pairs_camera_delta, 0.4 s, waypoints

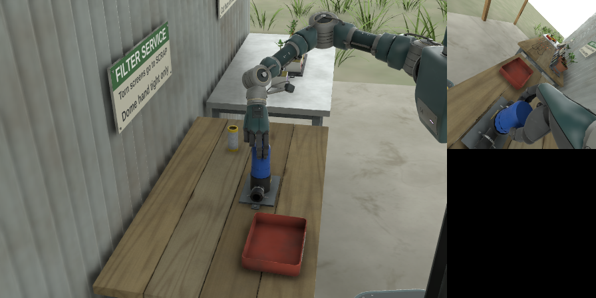R 118 3 1511, 3 88 48, -4 48 -87, 52, tips 15 12 125, 24 77 126, 6 79 126, -10 40 66, -21 39 60. Camera 898, -2 -87 -49

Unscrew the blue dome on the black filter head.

position x=+0 y=+0 z=+0 rotation rx=+0.6 ry=-0.6 rz=-0.3 grip=-18 thumb thumb_x=+4 thumb_y=+43 thumb_z=-12 index index_x=-3 index_y=-24 index_z=-5 middle middle_x=+0 middle_y=-20 middle_z=-7 ring ring_x=+0 ring_y=+0 ring_z=-5 little little_x=+1 little_y=+1 little_z=-5
